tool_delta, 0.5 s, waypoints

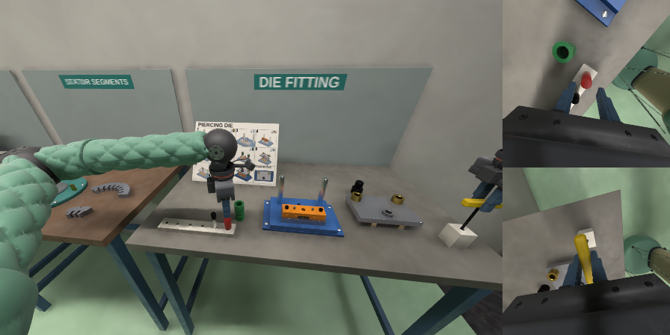R 637 316 357, 3 100 0, -11 0 -99, 17. L -80 367 396, 0 100 0, 24 0 -97, 40. Base. Camera 473, 0 49 87, 100 0 0

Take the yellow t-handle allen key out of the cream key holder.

R501499458500500500483 L500500500 B500500500
